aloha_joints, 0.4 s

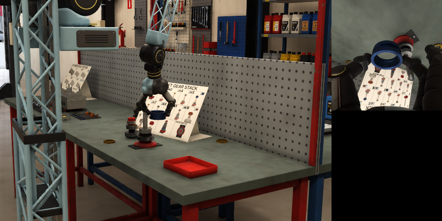R joints -12 56 7 138 -11 -31 -114, 461 196 187, 21 27 -94, -76 65 2, 66, tips 0 -46 174, 30 96 176, 0 43 175, -30 95 176. Torso joints 872. Camera -356 -1657 544, 41 89 -17, 91 -42 1
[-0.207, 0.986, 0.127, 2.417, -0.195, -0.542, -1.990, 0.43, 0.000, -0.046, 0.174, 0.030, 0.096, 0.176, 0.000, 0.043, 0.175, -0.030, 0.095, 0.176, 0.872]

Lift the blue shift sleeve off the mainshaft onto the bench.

[-0.117, 1.186, 0.075, 2.294, -0.376, -0.577, -2.066, 0.33, 0.000, -0.014, 0.165, 0.030, 0.096, 0.176, 0.000, -0.003, 0.159, -0.030, 0.095, 0.176, 0.872]
